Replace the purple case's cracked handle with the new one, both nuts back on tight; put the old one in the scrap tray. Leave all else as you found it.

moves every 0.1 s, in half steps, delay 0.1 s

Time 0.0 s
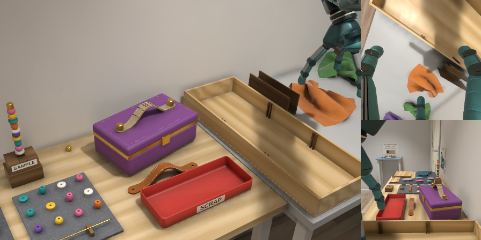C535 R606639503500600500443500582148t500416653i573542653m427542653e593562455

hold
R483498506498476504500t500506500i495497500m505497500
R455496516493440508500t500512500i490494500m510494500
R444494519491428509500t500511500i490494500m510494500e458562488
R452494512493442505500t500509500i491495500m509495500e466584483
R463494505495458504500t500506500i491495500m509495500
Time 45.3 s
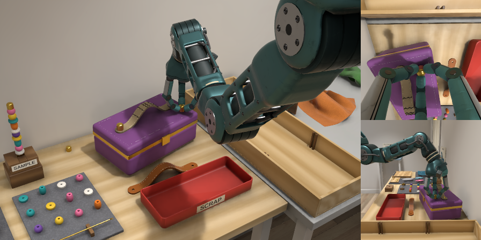C535 R508663503500600500501500400012t500486652i513507651m487508651e528619424

hold
hold
Rt500505498i494497497m506497497
Rt500501500i499500500m501500500
Rt500499500i501500500m499500500
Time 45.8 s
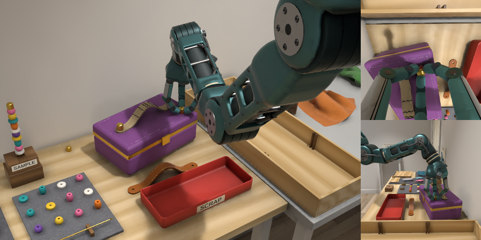C535 R508663503500600500501500400013t500486652i513507651m487508651e528619424

Rt500499500i501501500m499501500
Rt500498499i501501499m498501499
Rt500497500i502501500m498501500
Rt500496500i503502500m497502500
Rt500496500
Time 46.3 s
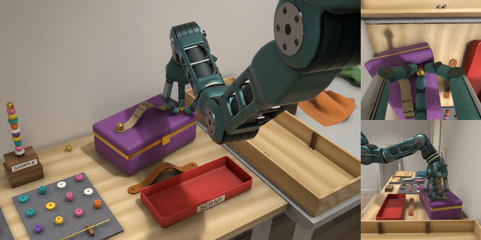C535 R508663503500600500501500400019t500482652i515509651m484509651e528619424

Rt500497500i502501501m498501501
Rt500498500i502501501
R500498500m499501501
R500496500
R500492500500526500500t500499500
R501486498500570500500
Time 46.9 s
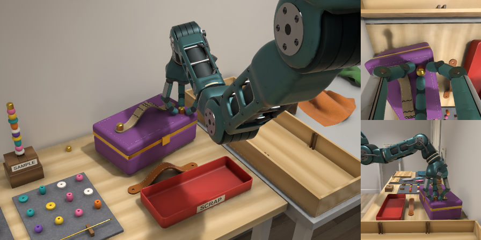C535 R508663503500600500500500400026t500478652i519511652m481511652e527619424

R498472499498604499500
R495456502496616498500
R492452507494610494500
R486458508493600492500
R482464508492594493500
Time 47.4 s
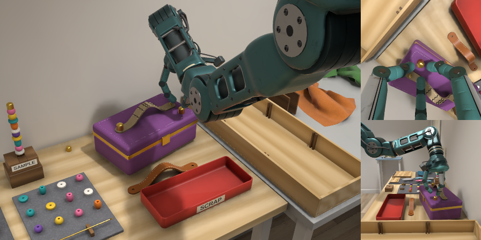C535 R507654503501600497422498438027t500478652i519511652m481511652e517604436

R476476510502598501500
R467486514512606511500
R457496515522610519500
R450498520529612523500
R445502517527612526500
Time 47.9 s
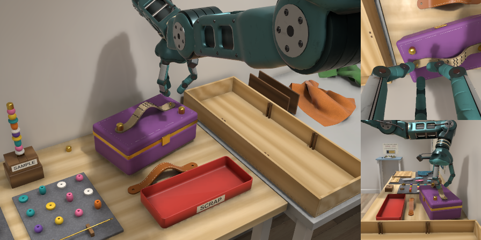C535 R499650506493600504401493514027t500478652i519511652m481511652e512584446

R439502512519612531500
R438500500508612532500
R439500487497612530500
R444498469486612525500
R452500455474612518500
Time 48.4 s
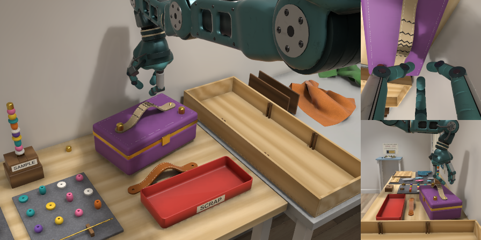C535 R484650508488595528462469587027t500478652i519511652m481511652e511577448

R459500441466612511500
R467500436462610502500
R472504434464610499500
R475500443471612495500
R480502450479612497500
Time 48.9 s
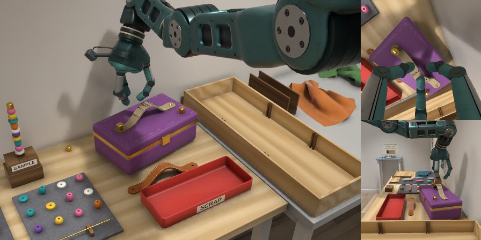C535 R474650493502600507556493582027t500478652i519511652m481511652e511587444

R481500460489610503500
R484502466499610506500
R487502470507612504500
R489500474509616500500
R492498482505616498500
